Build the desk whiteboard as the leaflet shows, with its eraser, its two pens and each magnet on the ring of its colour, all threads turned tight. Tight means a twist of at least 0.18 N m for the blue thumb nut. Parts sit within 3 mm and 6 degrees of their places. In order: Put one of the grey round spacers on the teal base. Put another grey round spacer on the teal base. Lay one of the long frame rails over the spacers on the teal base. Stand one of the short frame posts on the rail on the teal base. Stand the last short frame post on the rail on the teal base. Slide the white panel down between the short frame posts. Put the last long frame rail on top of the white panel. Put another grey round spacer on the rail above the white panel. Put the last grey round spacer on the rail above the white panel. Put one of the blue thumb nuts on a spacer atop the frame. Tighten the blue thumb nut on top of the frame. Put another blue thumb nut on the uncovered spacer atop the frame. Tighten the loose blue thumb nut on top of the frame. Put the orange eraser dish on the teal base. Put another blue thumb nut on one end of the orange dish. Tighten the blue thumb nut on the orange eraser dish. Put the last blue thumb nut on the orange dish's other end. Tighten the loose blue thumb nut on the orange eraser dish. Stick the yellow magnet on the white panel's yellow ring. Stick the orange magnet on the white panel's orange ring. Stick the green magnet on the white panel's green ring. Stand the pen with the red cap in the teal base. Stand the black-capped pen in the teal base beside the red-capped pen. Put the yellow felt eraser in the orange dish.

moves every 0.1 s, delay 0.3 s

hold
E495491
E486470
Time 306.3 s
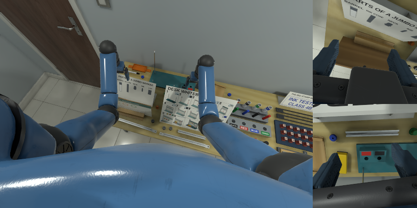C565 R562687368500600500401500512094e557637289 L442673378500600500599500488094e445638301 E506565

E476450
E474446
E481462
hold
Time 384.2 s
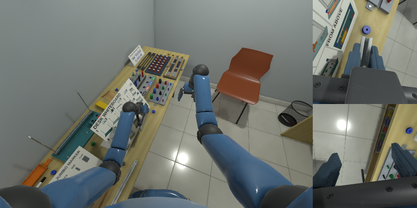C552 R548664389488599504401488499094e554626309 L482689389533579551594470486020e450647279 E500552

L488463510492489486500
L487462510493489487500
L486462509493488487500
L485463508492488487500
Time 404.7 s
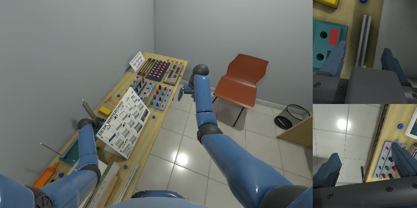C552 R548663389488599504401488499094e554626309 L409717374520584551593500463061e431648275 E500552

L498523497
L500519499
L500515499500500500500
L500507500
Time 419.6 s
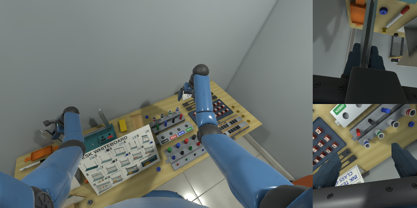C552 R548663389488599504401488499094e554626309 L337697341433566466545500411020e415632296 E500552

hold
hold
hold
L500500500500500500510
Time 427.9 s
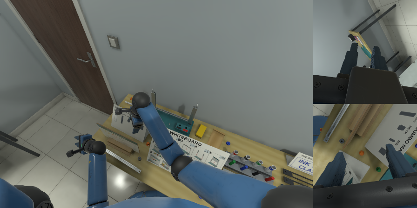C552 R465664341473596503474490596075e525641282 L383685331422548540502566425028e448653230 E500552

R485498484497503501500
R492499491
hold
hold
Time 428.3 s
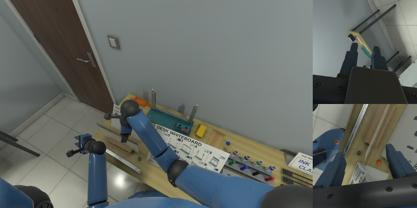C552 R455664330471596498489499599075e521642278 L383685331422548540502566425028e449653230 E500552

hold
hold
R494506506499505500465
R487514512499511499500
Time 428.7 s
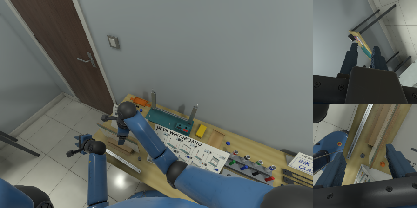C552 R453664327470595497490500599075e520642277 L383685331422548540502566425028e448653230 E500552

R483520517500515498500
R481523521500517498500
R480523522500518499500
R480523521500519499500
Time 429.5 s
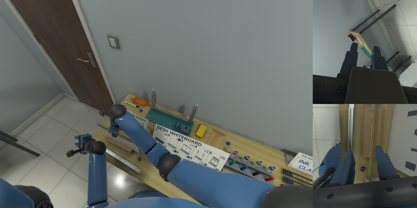C552 R440679340475597506528501596040e513636282 L383685331422548540502566425028e449653230 E500552

R495524506
R498531503
R499532501
R500529500
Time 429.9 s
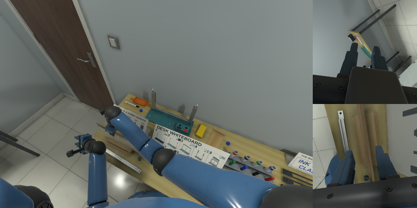C552 R435688346478597510543501590040e508631285 L383685331422548540502566425028e449653230 E500552

R500524499
R500517500
R500508500
R501502500
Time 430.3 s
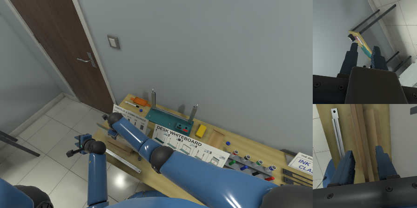C552 R435701346478597510544501590040e506628287 L383685331422548540502566425028e448653230 E500552

hold
hold
R500500500500501500460
hold
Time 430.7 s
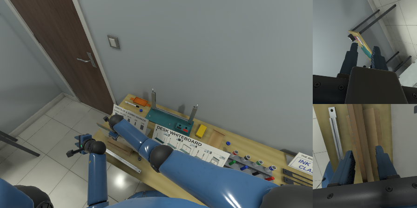C552 R435705346477597510543501590040e505627288 L383685331422548540502566425028e449653230 E500552

hold
hold
hold
hold
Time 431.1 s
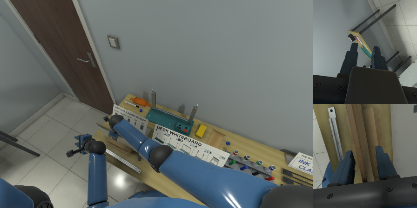C552 R435705346477597511544501590040e505627288 L383685331422548540502566425028e448653230 E500552

hold
hold
hold
hold
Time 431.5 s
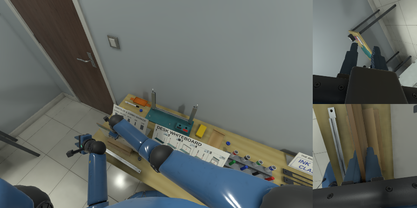C552 R435705346478597511544500590010e505627288 L383685331422548540502566425028e448653230 E500552

R500486499
R499471500
R498459502
R500454504501500501500
R502451511502499501500
R504451518503499501500
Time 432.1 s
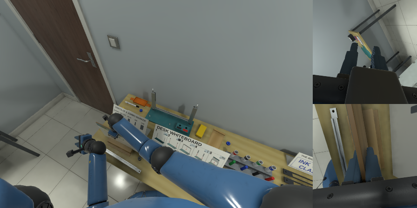C552 R435699346478597510544500590010e506629286 L383685331422548540502566425028e449653230 E500552

R508452524504499501500
R513455526503499501500
R518459529503499501500
R523464530
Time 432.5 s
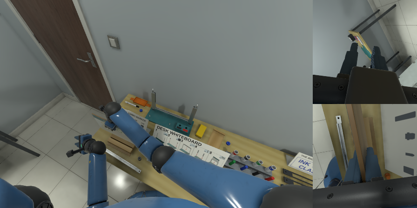C552 R436679351477596513543499590010e507629288 L383685331422548540502566425028e449653230 E500552

R528469531
R532475531
R537482531500499500500
R541489529
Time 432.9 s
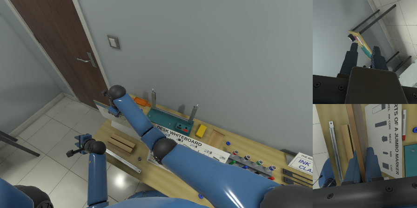C552 R443661363476596516542495591010e509625295 L383685331422548540502566425028e449653230 E500552

R543495527499500500500
R545499524
R547503521499501500500
R548507517498502500500
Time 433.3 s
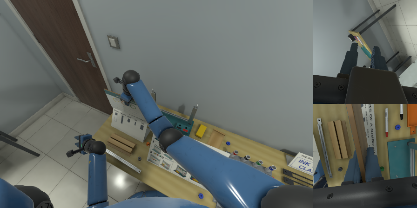C552 R459654376476596516541496591010e515622303 L383685331422548540502566425028e449653230 E500552

R549508513497502499500
R550509510497503499500
R550510507497504499500
R550511503497503499500
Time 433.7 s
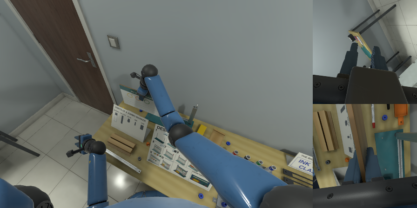C552 R480655386475596513542498591010e525622308 L383685331422548540502566425028e448653230 E500552

R547510500497503499500
R544509499497504499500
R538507497496504499500
R532506496497503499500
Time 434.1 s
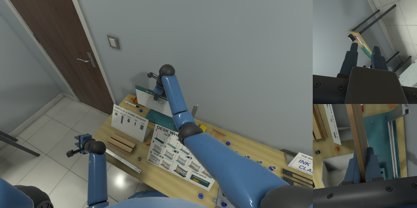C552 R499660389477597510546502589010e535625309 L383685331422548540502566425028e448653230 E500552

R526505496498502499500
R520504496498502499500
R510500498
hold
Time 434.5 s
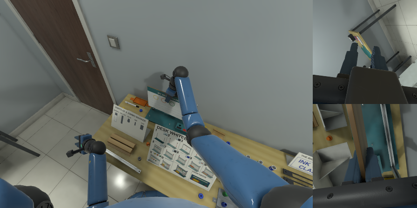C552 R519664388479598506551506586010e543627308 L383685331422548540502566425028e448653230 E500552

R500498500
hold
R500498500 L500499499
R500493500e500494501 L500494499e500495499
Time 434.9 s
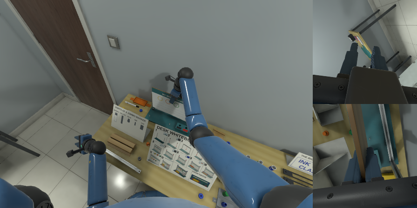C552 R524666387480598505552507585010e545628307 L383685331422548540502566425028e448653230 E500552

R500485499e500486501 L500486499e500486500
R500478499e500479501 L500480499e500480500
R500477499e500478501 L500479499e500478500
R500481499e500481501 L500483499e500481500
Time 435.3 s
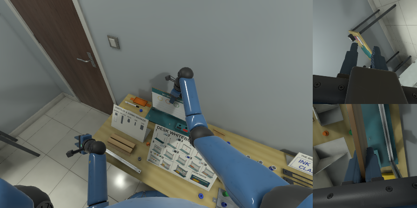C552 R525666387480598505552507585010e545628307 L383685331422548540502566425028e449653230 E500552

R500489499e500489500 L500490500e500489500
hold
hold
hold
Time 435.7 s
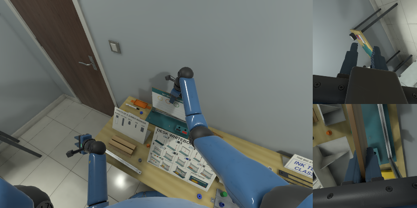C552 R525666388480598505552507585010e545628308 L383685331422548540502566425028e448653230 E500552

hold
R499497500500499501500
R493493503501496502500
R486489506502493503500
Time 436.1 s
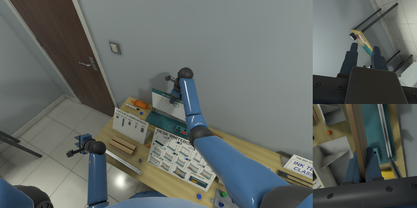C552 R525666387480598505552507585010e545628307 L383685331422548540502566425028e448653230 E500552

R479485508503490503500
R476482510504489504500
R475481510505489505500
R477481508504489504500
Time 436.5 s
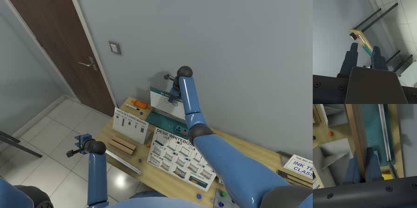C552 R521664389477597505547507588010e544626309 L383685331422548540502566425028e448653230 E500552

R480483506504490504500
R484485505504492503500
R487488503502494503500
R489490503502495502500
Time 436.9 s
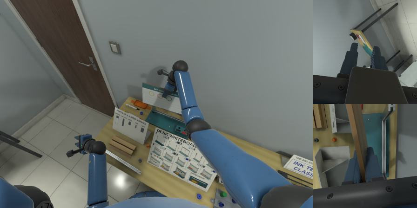C552 R511657393470595506531504595010e541621313 L383685331422548540502566425028e449653230 E500552

R494494501
hold
R500498500500500501500
hold
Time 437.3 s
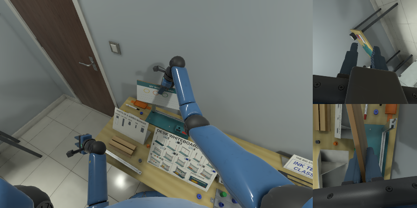C552 R505652395465594507521501598010e539618316 L383685331422548540502566425028e448653230 E500552

R501498499
hold
R503498500
R514499505500504499500
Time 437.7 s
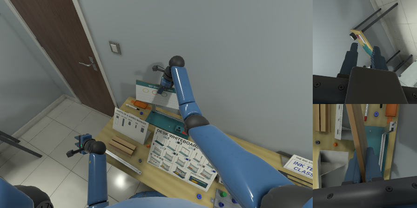C552 R504651396465593507520500598010e539618316 L383685331422548540502566425028e449653230 E500552

R528500510499508497500
R538500513499511497500
R542500515499512497500
R537501513499511497500
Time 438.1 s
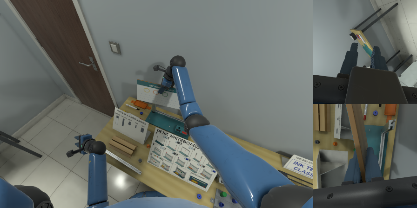C552 R507652396466594508522500597010e540618316 L383685331422548540502566425028e449653230 E500552

R530502510500509497500
R519505506500506498500
R511507503500503499500
R505504501
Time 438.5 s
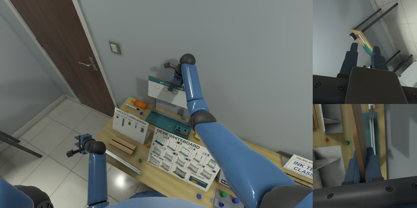C552 R523653402472595511538501592010e546615318 L383685331422548540501566425028e448653230 E500552

hold
hold
hold
hold
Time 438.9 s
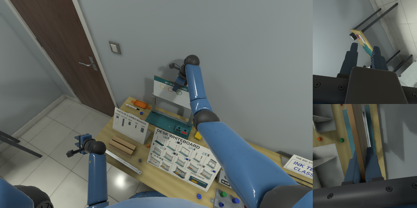C552 R529655405474596512544500590010e549615319 L383685331422548540502566425028e448653230 E500552

R499498499
hold
hold
R500498499
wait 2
R500500499
R500502499
R500503499
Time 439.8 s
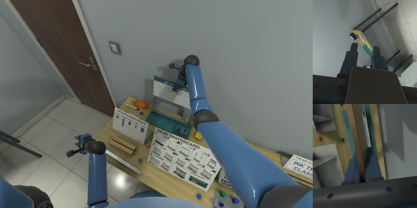C552 R529655404474596513544500590010e549615319 L383685331422548540502566425028e448653230 E500552

R501502499
R501501499
hold
hold
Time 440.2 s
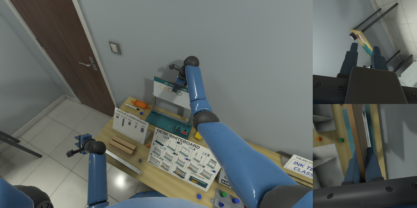C552 R529657404474596512544500590010e549615318 L383685331422548540502566425028e448653230 E500552

hold
R502499498
R504499497
R502500498499500499500
R499501499499500498500
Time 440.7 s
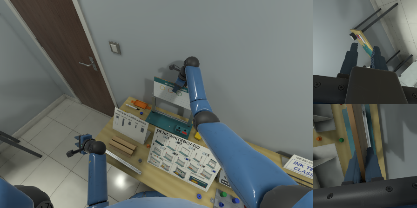C552 R530657404474596513544500590010e549616318 L383685331422548540502566425028e448653230 E500552

R498502500499501497500
R498502501499501497500
R499500500
hold
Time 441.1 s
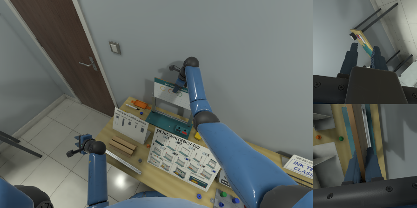C552 R530658404475596512544500590010e549616318 L383685331422548540502566425028e448653230 E500552

hold
hold
hold
R501498499
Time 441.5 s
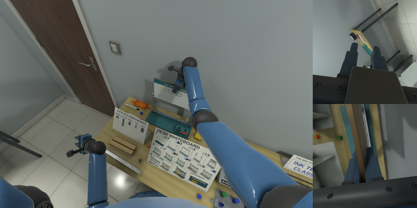C552 R530659404478597511544500590010e548615319 L383685331422548540502566425028e449653230 E500552

hold
hold
R501500499
R501501499
R500503499
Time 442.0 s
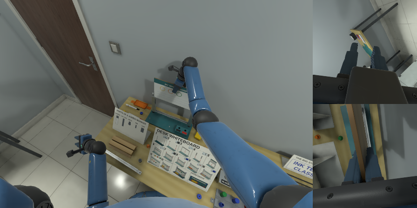C552 R530659404478597511545500590010e548615319 L383685331422548540502566425028e449653230 E500552

R500503499
R500503499
R500503500
R500504500
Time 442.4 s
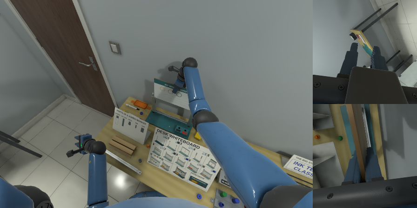C552 R530660404478597511544500590010e548615319 L383685331422548540502566425028e449653230 E500552

R500503499
R499501499
hold
hold
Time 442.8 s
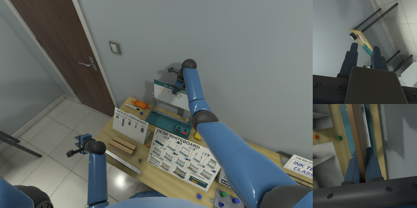C552 R529663404478597511544500590010e548615319 L383685331422548540502566425028e448653230 E500552

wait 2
R500499499
R500502499e501503501 L500503499e500504499
R500509499e501509501 L500510499e500510499
R500515500e501515501 L500517499e500517500
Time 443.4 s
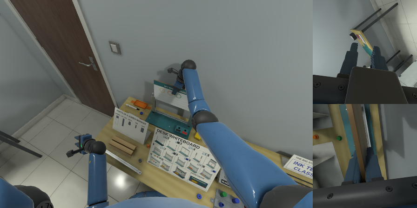C552 R529663404478597511544500590010e548615318 L383685331422548540502566425028e448653230 E500552

R500521500e501519501 L500522500e500520500
R500524500e501521500 L500525500e500521500
R501521499e501521500 L500522500e500520500
R501518499e500520500 L500519499e500520500
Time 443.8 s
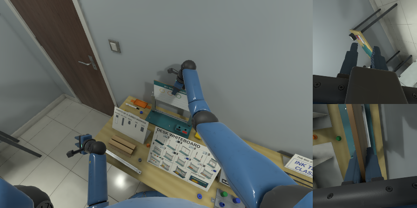C552 R529664404478597511544500590010e548615319 L383686331422548540502566425028e448653230 E500552

R500517499e500519501 L500518499e500520500
R500517499e500519501 L500519499e500520500
R500517499e500519501 L500518500e500520500
R500518500e500519500 L500519500e500520500
